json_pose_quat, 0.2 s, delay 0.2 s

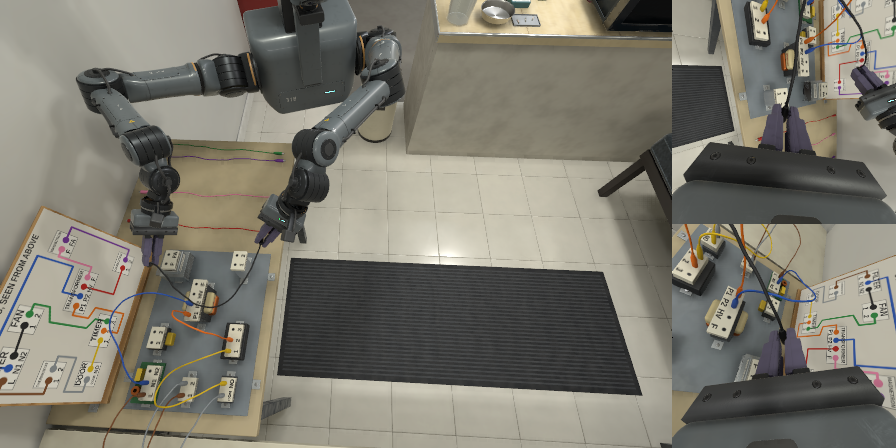R 568 -522 220, 66 -43 -62, 7 -79 61, 10. L 598 -238 244, 10 -64 -76, -50 -69 52, 10. Base. Camera 957 -140 986, -43 10 -90, 26 97 -1
{"right": {"position": [0.568, -0.522, 0.220], "rotation": [0.291, 0.889, 0.143, 0.323], "gripper": 0.010}, "left": {"position": [0.598, -0.238, 0.244], "rotation": [0.320, 0.909, -0.228, 0.136], "gripper": 0.010}, "base": [0.000, 0.000, 0.000]}

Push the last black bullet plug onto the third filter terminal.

{"right": {"position": [0.577, -0.552, 0.191], "rotation": [0.227, 0.901, 0.029, 0.369], "gripper": 0.000}, "left": {"position": [0.615, -0.272, 0.247], "rotation": [0.403, 0.876, -0.209, 0.161], "gripper": 0.000}}
